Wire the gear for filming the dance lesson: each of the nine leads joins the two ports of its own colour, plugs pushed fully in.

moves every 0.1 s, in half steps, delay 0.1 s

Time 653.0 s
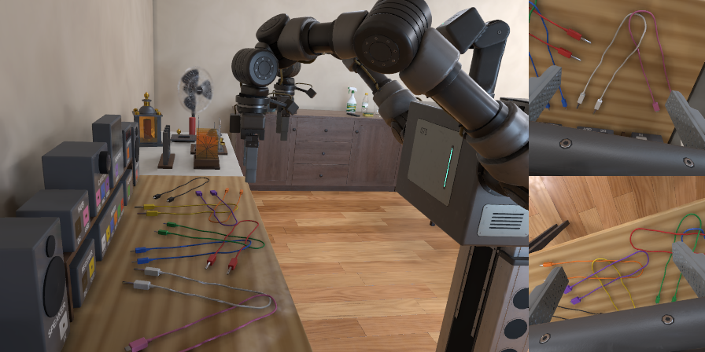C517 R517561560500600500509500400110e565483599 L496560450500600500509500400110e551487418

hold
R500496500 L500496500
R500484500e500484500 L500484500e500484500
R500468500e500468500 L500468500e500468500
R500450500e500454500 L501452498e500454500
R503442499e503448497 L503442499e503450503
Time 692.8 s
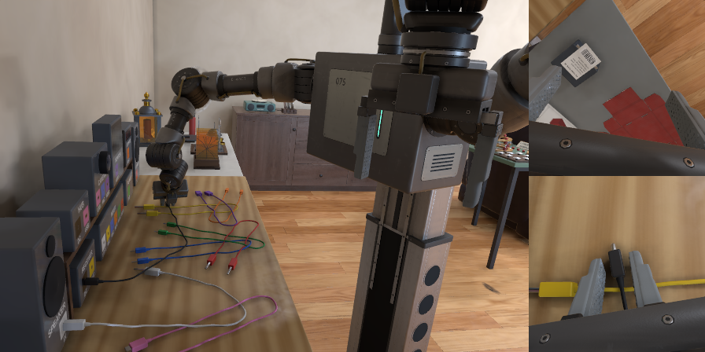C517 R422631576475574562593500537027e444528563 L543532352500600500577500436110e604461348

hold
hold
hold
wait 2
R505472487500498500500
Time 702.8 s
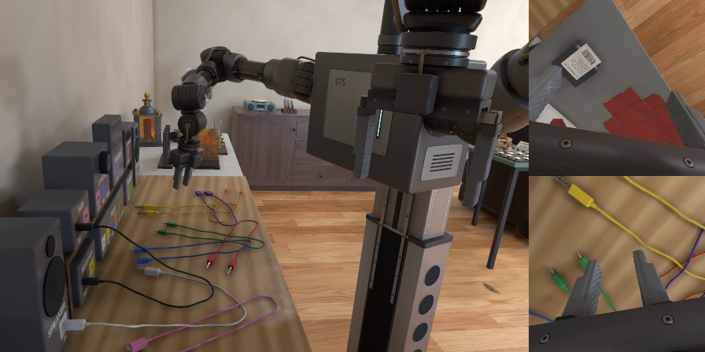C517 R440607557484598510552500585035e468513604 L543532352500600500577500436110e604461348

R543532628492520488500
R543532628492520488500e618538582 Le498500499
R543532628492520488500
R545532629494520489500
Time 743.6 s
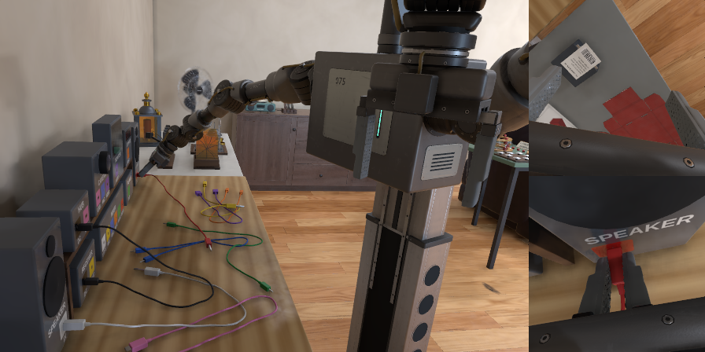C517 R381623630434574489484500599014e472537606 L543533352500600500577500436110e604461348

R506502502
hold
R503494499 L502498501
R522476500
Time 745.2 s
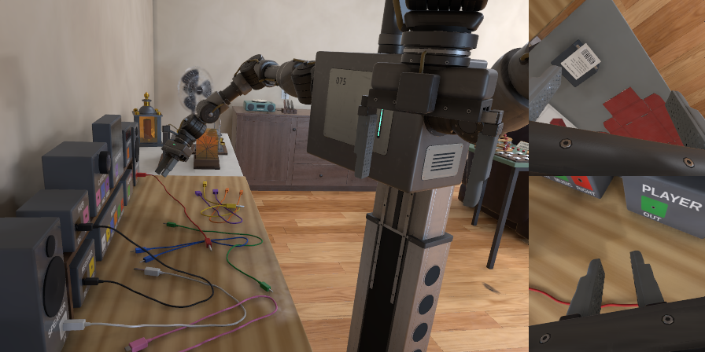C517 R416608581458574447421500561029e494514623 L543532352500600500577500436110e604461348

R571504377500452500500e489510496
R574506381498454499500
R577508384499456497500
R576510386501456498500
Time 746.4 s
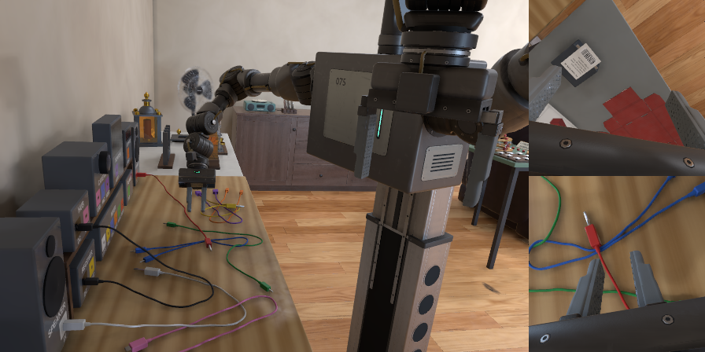C517 R460615516513574434402500481029e471528607 L543532352500600500577500436110e604461348

R545534444500480500500
R526524471
hold
hold
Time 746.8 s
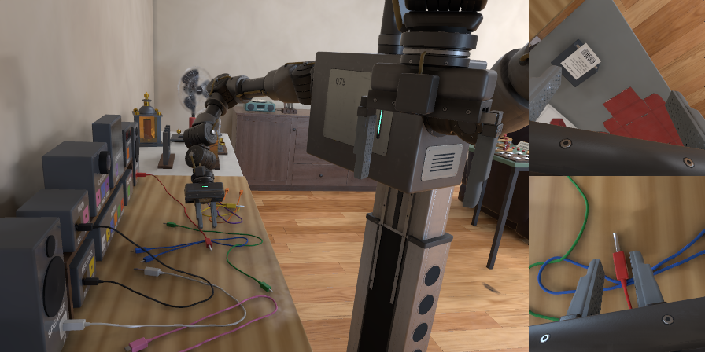C517 R468620506521574437405500469029e466533601 L543532352500600500577500436110e604461348

hold
hold
hold
R501522492500498500500
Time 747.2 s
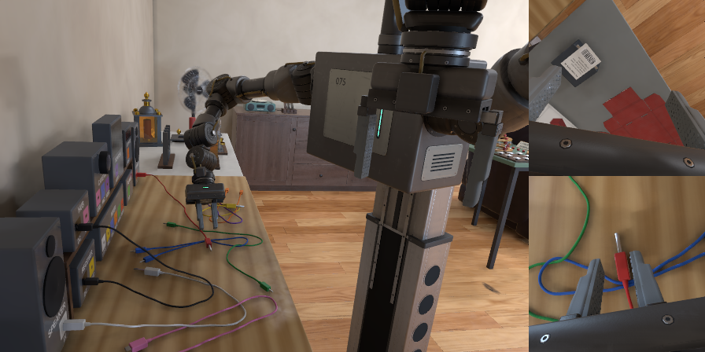C517 R468620506521574436405500469029e466533601 L543532352500600500577500436110e604461348

R502544488500496500500
R504554489
R500544496
R501526498
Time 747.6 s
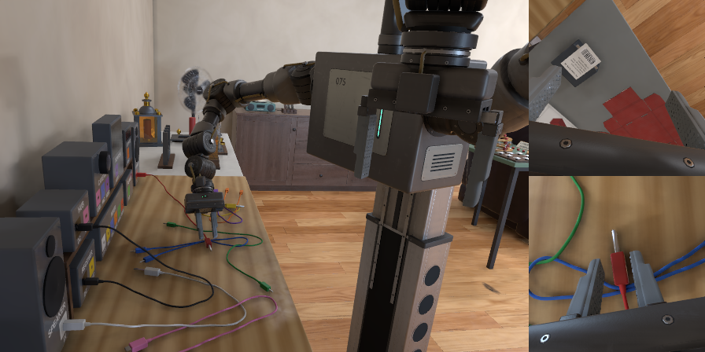C517 R468629505522574437405500467029e464538597 L543532352500600500577500436110e604461348

R500510500
hold
R502500501500500500471
hold
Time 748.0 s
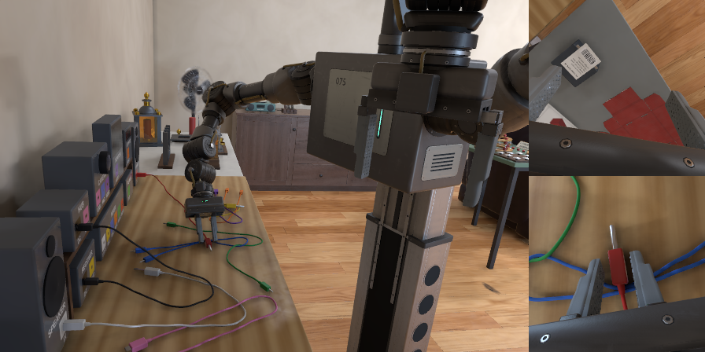C517 R468630505522574437405500468028e464539596 L543532352500600500577500436110e604461348

hold
hold
hold
hold
R509466504
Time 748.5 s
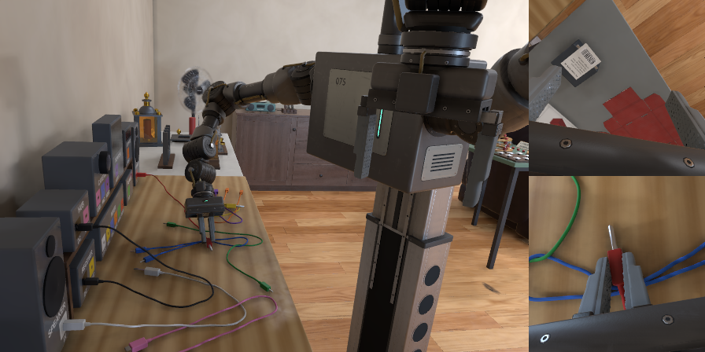C517 R468630505522574437405500468014e464539596 L543532352500600500577500436110e604461348

R521432508
R534402524
R540392541498504499500
R530394567498514499500
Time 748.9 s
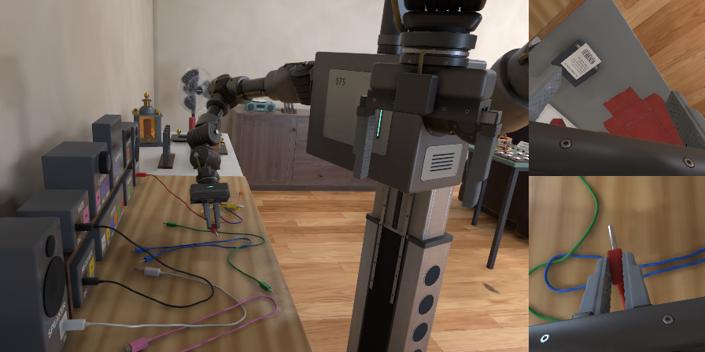C517 R473614509521574437405500469014e470529606 L543532352500600500577500436110e604461348

R509406587498526499500
R484432597498542499500
R463458595498558499500e616438571
R450482586498566499500e600452551
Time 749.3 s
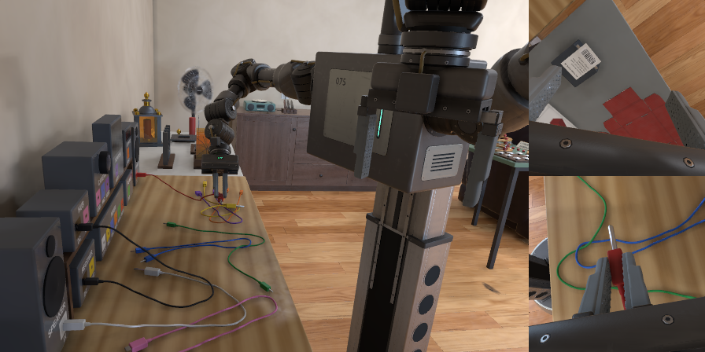C517 R472600526504574433400500494014e491515622 L543532352500600500577500436110e604461348

R442496572498568499500e575468533
R439506562500570500500e554484521
R438510555500570500500e534494511
R436514550500570500500
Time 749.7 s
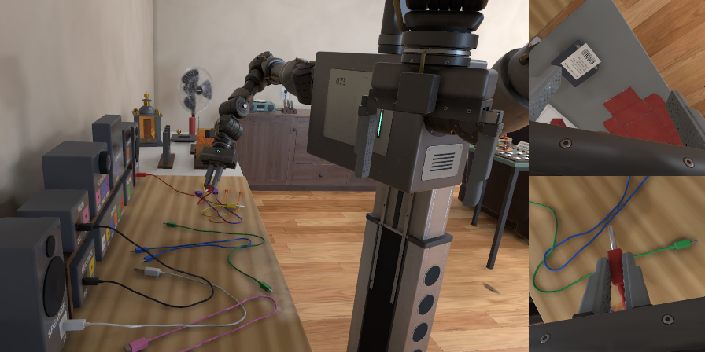C517 R461600539474573437408501539014e503511627 L543532352500600500577500436110e604461348

R433518545500568500500
R428522541500568500500
R422526536502568501500
R412532533502568501500
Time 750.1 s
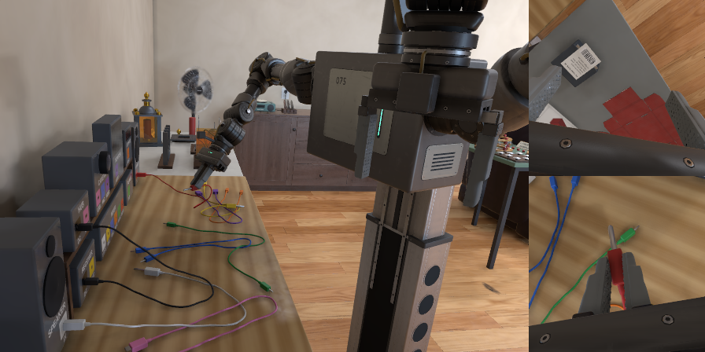C517 R447604547449573455435501576014e500513626 L543532352500600500577500436110e604461348

R403536529501566503500
R391544522501562503500
R381548514500556500500
R377548502500542500500
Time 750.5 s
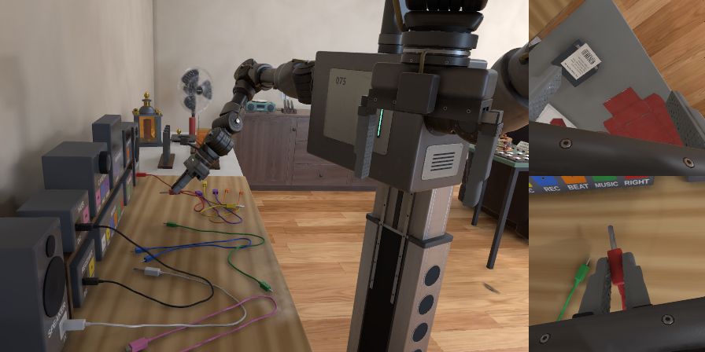C517 R427612552435573480471501596014e484521618 L543532352500600500577500436110e604461348

R382546495502526501500
R407544490502512501500
R437538491
R468524494
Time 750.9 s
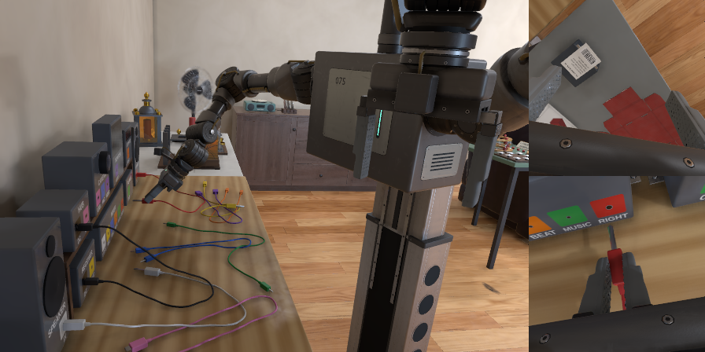C517 R408621551433573488483500599014e472528607 L543532352500600500577500436110e604461348

R489510496500500500500
hold
R501500498
hold
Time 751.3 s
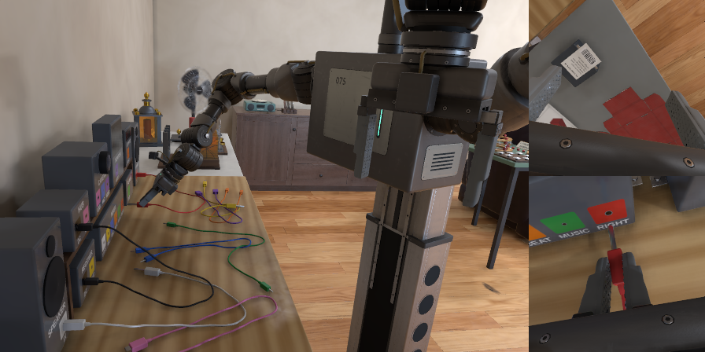C517 R406622551433573488484500599014e471528606 L543532352500600500577500436110e604461348

R498498499501500498500
R494496500501500496500
R490494498502500494500
R486496497
R486500497
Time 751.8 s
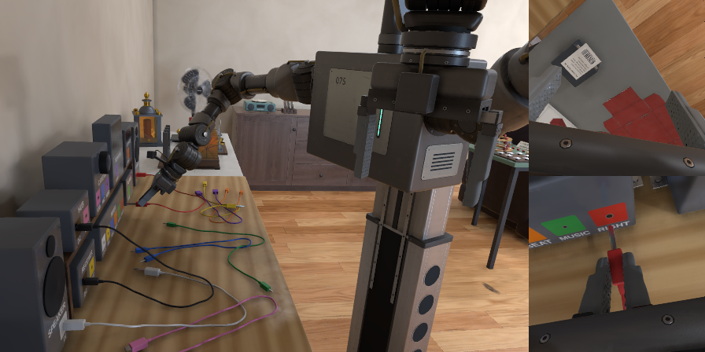C517 R405622550434575489484500599014e470528605 L543532352500600500577500436110e604461348

R484500498
R484500498
R484498498
R490500498
